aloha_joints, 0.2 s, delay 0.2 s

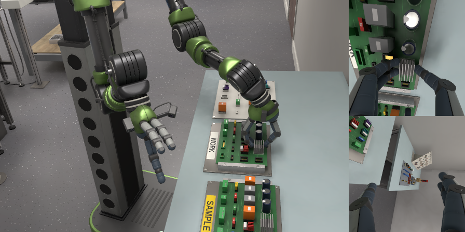R joints 44 6 129 1 -109 -1, 460 -583 257, 67 -62 -41, 30 -28 91, 126, tips 0 -75 146, 12 74 147, -12 74 147. L joints -41 35 58 -28 -71 -121, 585 -171 42, -6 -7 -100, 97 22 -7, 29, tips 0 23 145, 12 -23 146, -12 -23 146. Torso joints 693. Base. Camera 775 -1138 787, -37 75 -54, 91 40 -8
[-0.718, 0.619, 1.018, -0.495, -1.235, -2.113, 0.23, 0.000, 0.023, 0.145, 0.012, -0.023, 0.146, -0.012, -0.023, 0.146, 0.768, 0.104, 2.248, 0.009, -1.898, -0.011, 1.00, 0.000, -0.075, 0.146, 0.012, 0.074, 0.147, -0.012, 0.074, 0.147, 0.693, 0.000, 0.000, 0.000]

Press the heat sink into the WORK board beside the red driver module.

[-0.709, 0.581, 1.228, -0.483, -1.398, -2.172, 0.21, 0.000, 0.024, 0.145, 0.012, -0.019, 0.146, -0.012, -0.020, 0.147, 0.768, 0.103, 2.249, 0.010, -1.899, -0.010, 1.00, 0.000, -0.075, 0.146, 0.012, 0.074, 0.147, -0.012, 0.074, 0.147, 0.693, 0.000, 0.000, 0.000]
